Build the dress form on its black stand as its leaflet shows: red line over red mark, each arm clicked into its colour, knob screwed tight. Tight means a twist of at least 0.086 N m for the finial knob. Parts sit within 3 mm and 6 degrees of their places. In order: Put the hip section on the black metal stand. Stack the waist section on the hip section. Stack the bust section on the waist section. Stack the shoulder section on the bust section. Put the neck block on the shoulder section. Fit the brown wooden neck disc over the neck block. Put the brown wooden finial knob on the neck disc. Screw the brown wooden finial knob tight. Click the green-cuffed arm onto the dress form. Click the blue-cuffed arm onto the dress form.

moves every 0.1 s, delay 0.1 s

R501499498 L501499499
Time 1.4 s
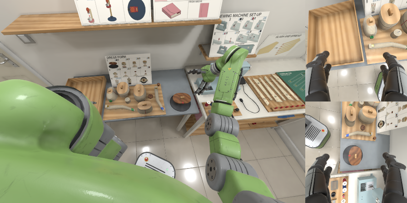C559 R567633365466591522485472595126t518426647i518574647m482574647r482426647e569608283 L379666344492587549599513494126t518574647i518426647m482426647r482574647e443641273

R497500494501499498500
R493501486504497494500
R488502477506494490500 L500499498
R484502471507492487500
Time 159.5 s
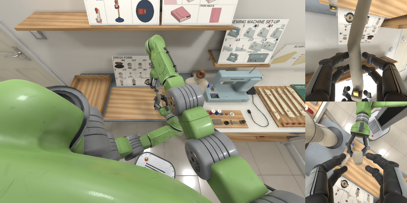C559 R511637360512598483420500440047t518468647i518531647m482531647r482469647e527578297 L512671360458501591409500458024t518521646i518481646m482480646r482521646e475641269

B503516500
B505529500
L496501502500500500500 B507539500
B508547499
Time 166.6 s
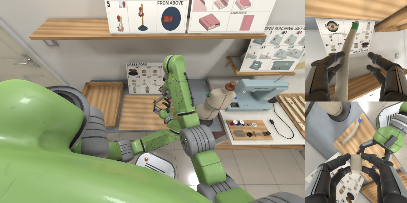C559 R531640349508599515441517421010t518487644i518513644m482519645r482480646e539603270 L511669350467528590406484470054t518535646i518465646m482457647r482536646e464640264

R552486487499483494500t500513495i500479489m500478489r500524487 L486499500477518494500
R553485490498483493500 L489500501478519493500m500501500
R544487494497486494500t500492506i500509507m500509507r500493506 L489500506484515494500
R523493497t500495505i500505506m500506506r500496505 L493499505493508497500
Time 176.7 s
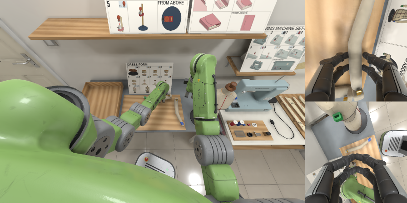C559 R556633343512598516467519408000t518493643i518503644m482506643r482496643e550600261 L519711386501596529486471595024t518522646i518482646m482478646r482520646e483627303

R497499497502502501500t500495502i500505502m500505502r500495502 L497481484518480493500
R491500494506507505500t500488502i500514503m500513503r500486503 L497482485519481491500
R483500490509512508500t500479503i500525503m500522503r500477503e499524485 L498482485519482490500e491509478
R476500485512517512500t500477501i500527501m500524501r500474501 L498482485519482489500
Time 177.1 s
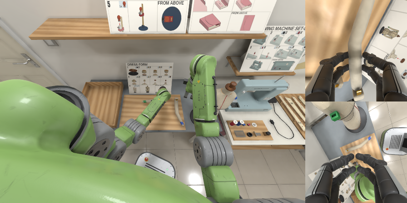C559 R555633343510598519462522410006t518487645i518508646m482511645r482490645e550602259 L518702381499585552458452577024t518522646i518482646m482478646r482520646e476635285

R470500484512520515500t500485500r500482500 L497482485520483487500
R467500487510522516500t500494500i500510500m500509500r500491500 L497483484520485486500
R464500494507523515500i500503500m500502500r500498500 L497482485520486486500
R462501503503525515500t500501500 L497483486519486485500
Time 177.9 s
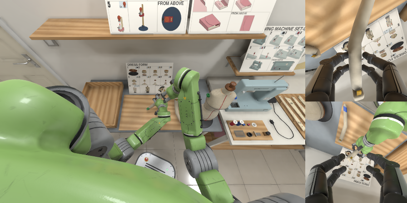C559 R526633342492593537409508460052t518466646i518534647m482534647r482466647e544616255 L515685371495546589413454519024t518522646i518482646m482478646r482520646e463641264

R481498525483520506500m500499500 L497482485520493481500
R487499525479518503500t500501500i500499500m500498500r500501500 L497483486521495481500
R491498524477516500500 L498485488519496482500
R493498521479513499500m500499500e490448547 L499487490516498484500
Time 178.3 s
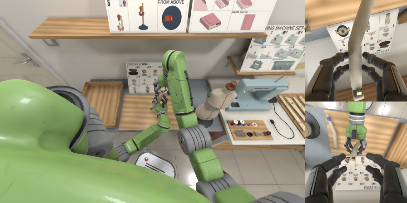C559 R516633352493598516401494491049t518468646i518532646m482533647r482468647e538603274 L514677365494520598403477498024t518522646i518482646m482478646r482520646e458643260

R495499517481511498500e492451544 L499489491513499487500e499499499
R497502513484509498500 L499491492510499491500e500501500
R498505510487508498500 L500495495506500495500
R499506506492505499500 L500497497
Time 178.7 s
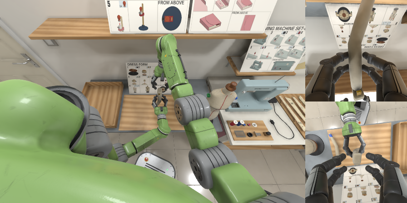C559 R513634359496599486401498510048t518468646i518532646m482532647r482468647e534583293 L513672361493503600400498493024t518522646i518482646m482478646r482520646e457644259

R501504502 L500498498501500500500
R502504498 L501499498
R502501498501500500500
hold
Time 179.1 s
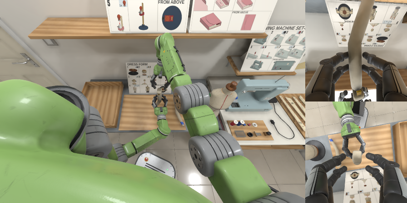C559 R513636361497598479401500514048t518468646i518532646m482532647r482468647e533579299 L513671361494501600400500494024t518522646i518482646m482478646r482520646e457644259

hold
hold
hold
R499510497498501498500
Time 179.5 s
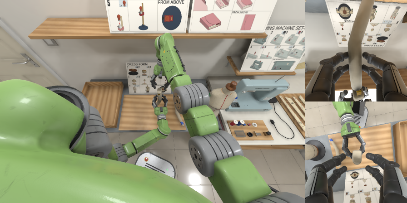C559 R513637361497598479401500515048t518468646i518532646m482532647r482468647e533579299 L513671361494501600400500494024t518522646i518482646m482478646r482520646e457644259

R497521495497503496500
R498522494498502497500
R500518495
R501510496
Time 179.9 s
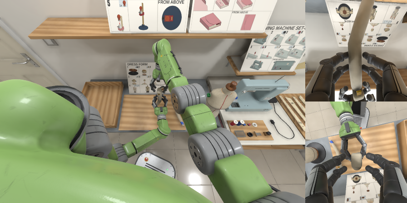C559 R512644360500597476402504517048t518468646i518532646m482532647r482468647e531581300 L513671361494501600400500494024t518522646i518482646m482478646r482520646e457644259

hold
hold
Rt500502500i500498500m500497500r500503500
R500499498t500505500i500495500m500495500r500505500
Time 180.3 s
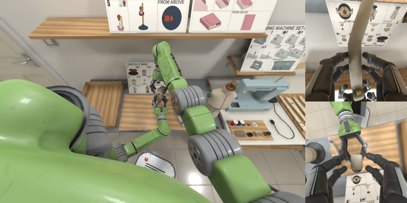C559 R512646360500597476402504517047t518469646i518531646m482532647r482468647e531583300 L513671361494501600400500494024t518522646i518482646m482478646r482520646e456644259

Rm500495500r500505500
Rt500505500i500495500m500495500r500505500
Rt500504500i500495500m500495500r500505500
Rt500504500m500495500r500505500
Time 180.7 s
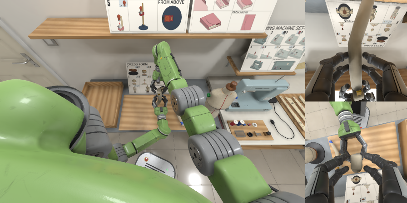C559 R512646360500597476402504517037t518474646i518526646m482526647r482473647e531583300 L513671361494501600400500494024t518522646i518482646m482478646r482520646e457644259

Rt500504500i500496500m500495500r500505500
Rt500504500i500496500m500495500r500505500
Rt500504500i500496500m500495500r500505500
Rt500502500i500501500m500499500r500501500
Rt500509497i500487496m500485495r500514495
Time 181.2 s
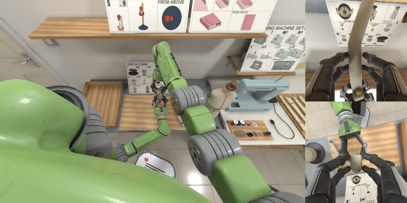C559 R512646360500597476401504517026t518480646i518521646m482521647r482480646e531583300 L513671361494501600400500494024t518522646i518482646m482478646r482520646e457644259

Rt500518492i500473488m500472487r500527488
Rt500525488i500463481m500462480r500536481
Ri500465482
hold
Rm500464481
hold
Lt500481492i500530485m500530486r500470486
Lt500493498i500511497m500511497r500489497
Lt500501500i500499500m500499500r500501500
Lt500501500m500499500
Lt500501500i500498500m500499500r500501500
Lt500502500m500499500r500501500
Lt500505500i500493500m500495500r500506500
Lt500510500i500487500m500490500r500512500
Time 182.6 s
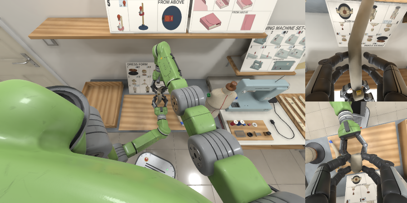C559 R512646360500597476401504517024t518481646i518520646m482520646r482481646e531583300 L513671361494500600400500494030t518525646i518479647m482476647r482523646e457644259

Lt500507500m500491500r500510500
Li500493500m500495500
Lr500502500
hold
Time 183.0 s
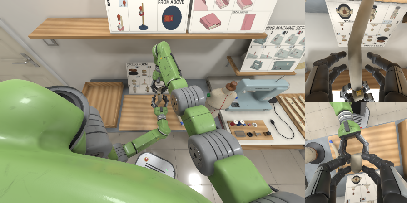C559 R512646360500597476402504517024t518481646i518520646m482520646r482481646e531583300 L513671361494501600400500494050t518533646i518467647m482467647r482533646e457644259

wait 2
L501499488
L502499477
L502499467
R501499497501500500500 L502499463500500500500t500502500i500497500m500497500r500502500
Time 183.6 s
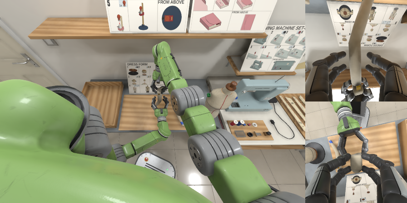C559 R512646360500597476402504517024t518481646i518520646m482520646r482481646e531583299 L513671356494501600400500494050t518533646i518467647m482467647r482533646e455643258

R505498495505497501500 L499499470496500500500
R511497492510493502500 L495499480491501501500t500502500r500502500
R516496488515489503500 L492499493488503502500m500499500
R518495485518487503500 L490498504486503502500
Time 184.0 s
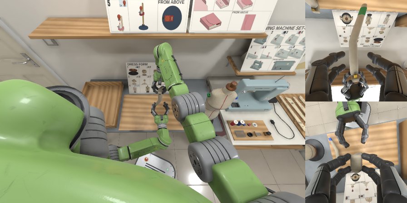C559 R514646359500599484401502512024t518481646i518520646m482520646r482481646e533590294 L513671344494508600400499495054t518535646i518465647m482465647r482535646e448642257

R521494484520485502500 L489498510485503502500
R523494484522484501500 L488498512484504502500
R525493484522482499500 L487498514484505501500
R527492484520480497500 L487498514484506501500
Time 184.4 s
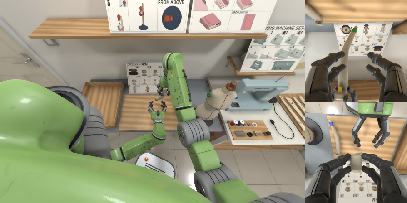C559 R522644354496599514401497490024t518481646i518520646m482520646r482481646e540608275 L508672349499530595400495501055t518535646i518465647m482464647r482535646e442639252

R531491485516479494500 L487499513484506501500
R534491485512477490500 L487499513484506501500
R537489487507476488500 L487498514484507501500
R538488489503476487500e511492486 L487498515484507501500e520501500
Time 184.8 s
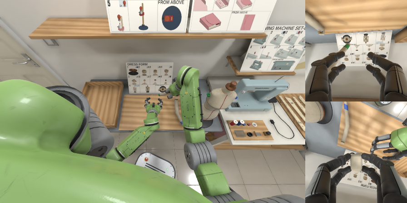C559 R535640349495593537409511460024t518481646i518520646m482520646r482481646e547618258 L502672355507552585401496511055t518535646i518464647m482464647r482535646e445636246

R538487490500475486500 L488501513486507500500e520504506
R538487491499475485500 L491506511488506500500
R538487494498476485500 L494509507492505500500
R536487496495477485500 L497507502496502500500
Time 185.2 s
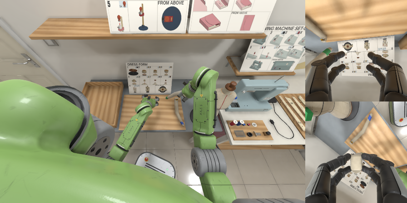C559 R552635345500592538434529430024t518481646i518520646m482520646r482481646e551614253 L497674361515568572402499521055t518535646i518464647m482464647r482535646e453637247

R533487499490478485500 L499504499
R530489503485480486500
R527490506482483487500
R524491508480485488500
